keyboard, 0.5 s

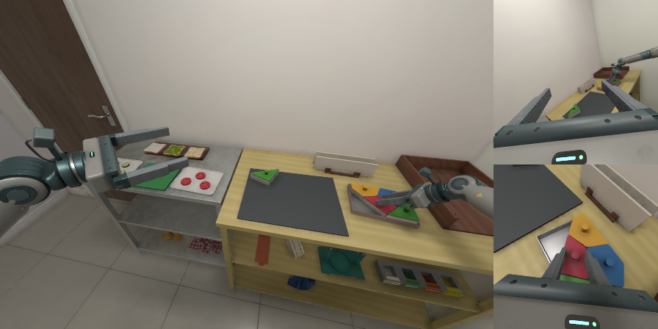R 594 605 525, -33 79 52, 84 0 55, 46. L -184 237 380, 82 7 57, 56 13 -82, 128. Camera 668, 0 61 79, 100 0 0

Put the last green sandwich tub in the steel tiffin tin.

R> a25 r60 w9
